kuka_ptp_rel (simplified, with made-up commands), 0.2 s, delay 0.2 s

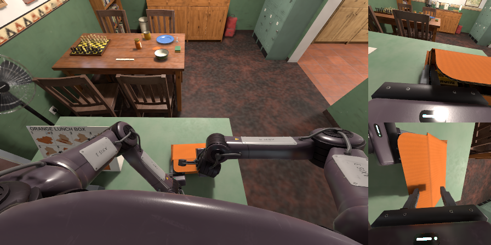R joints 63 27 -104 115 -64 -55 66, 359 -35 200, 40 8 -91, 89 19 41, 55. L joints 53 6 -143 87 -19 -104 171, 352 96 108, 91 20 -37, 22 -97 3, 2. Torso joints 931. Base. Camera 124 8 851, 56 7 -83, 13 -99 0

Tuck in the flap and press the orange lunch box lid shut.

R: PTP_REL {A1 0.12, A2 -0.58, A3 -1.07, A4 -2.38, A5 3.23, A6 1.25, A7 -2.59}
R: GRIP(56.0)
L: PTP_REL {A1 0.00, A2 0.01, A3 0.06, A4 0.00, A5 -0.08, A6 0.01, A7 0.01}
L: GRIP(0.3)
